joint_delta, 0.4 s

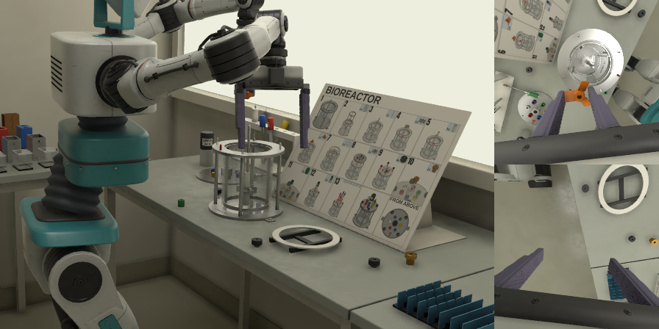R joints 130 65 -108 122 -73 111 -26, 339 -346 281, -5 -25 -97, 98 -17 0, 128. L joints 115 25 -91 86 112 -101 13, 464 106 321, 0 0 -100, -76 -65 0, 45. Torso joints 350. Base. Camera -319 -1715 607, 39 89 -24, 92 -39 4

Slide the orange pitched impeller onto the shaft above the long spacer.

R500500500500501500500500 L470392482432484546528490 B500500500
